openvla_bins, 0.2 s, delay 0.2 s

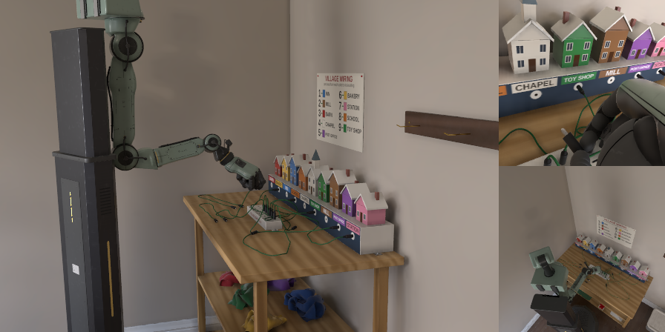R 17 97 2277, 23 83 51, 87 7 -49, 0, tips 26 47 128, 24 70 131, 8 55 74, -14 52 66. Base. Camera 613, -2 -99 -17

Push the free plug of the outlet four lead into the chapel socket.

136 125 129 132 136 133 0 128 128 128 128 128 128 128 128 128 128 128 128 128 128 128
